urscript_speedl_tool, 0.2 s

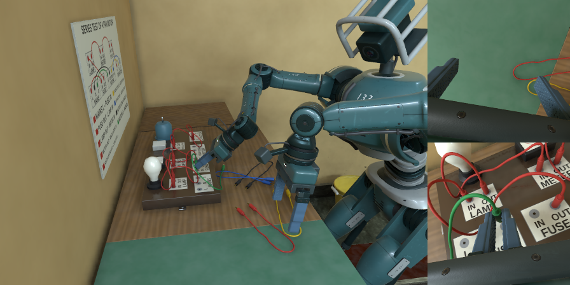R -75 503 1029, -77 63 9, 11 0 99, 11. L 135 421 615, -18 98 -1, -10 0 100, 110. Base. Camera 595, -2 38 92, 100 5 0

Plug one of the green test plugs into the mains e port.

speedl(in_tool([0.000, 0.000, 0.000, 0.00, 0.00, 0.00]), a=5) # right
rq_move(255) # right
speedl(in_tool([0.000, 0.000, 0.000, 0.00, 0.00, 0.00]), a=5) # left
rq_move(0) # left
set_base([0.000, 0.000, 0.00])
